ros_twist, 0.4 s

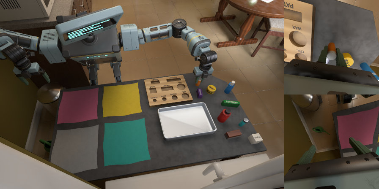R 369 -320 213, 0 0 -100, 0 100 0, 110. L 405 676 63, 1 0 -100, 0 100 0, 25. Base. Camera 1065 190 925, -58 8 -81, 16 99 -1

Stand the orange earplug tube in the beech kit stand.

right_twist: {linear: {x: 0.000, y: 0.000, z: 0.000}, angular: {x: 0.00, y: 0.00, z: 0.00}}
right_gripper: {position: 0.110}
left_twist: {linear: {x: 0.025, y: -0.070, z: 0.103}, angular: {x: 0.00, y: 0.00, z: 0.00}}
left_gripper: {position: 0.022}
cmd_vel: {linear: {x: 0.000, y: 0.000}, angular: {z: 0.000}}
